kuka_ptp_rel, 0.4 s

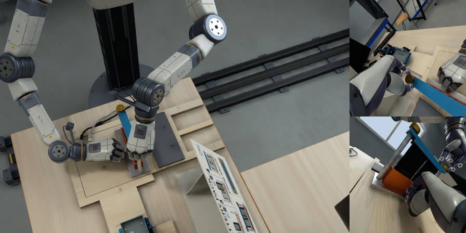R joints 28 38 -45 62 -41 60 71, 541 -171 38, 18 63 -75, 19 73 66, 0, tips 21 44 80, 17 48 124, 6 44 74, -10 40 66, -23 39 60. L joints 65 -1 -67 67 41 -66 28, 628 -140 193, 0 0 -100, -82 57 0, 11, tips 13 -27 124, 17 -63 125, 6 -44 70, -10 -42 62, -22 -41 56. Torso joints 733. Camera 1143 -249 1340, -45 20 -87, 37 93 2

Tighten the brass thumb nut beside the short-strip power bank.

R: PTP_REL {A1 0.03, A2 -0.03, A3 -0.01, A4 -0.05, A5 -0.01, A6 0.01, A7 0.00}
L: PTP_REL {A1 0.00, A2 -0.01, A3 0.01, A4 -0.05, A5 0.02, A6 0.03, A7 -0.04}
L: GRIP(0.0)
L: SET_thumb({thumb_x -1.1, thumb_y -3.4, thumb_z -0.2})
L: SET_index({index_x 1.5, index_y 1.5, index_z -1.4})
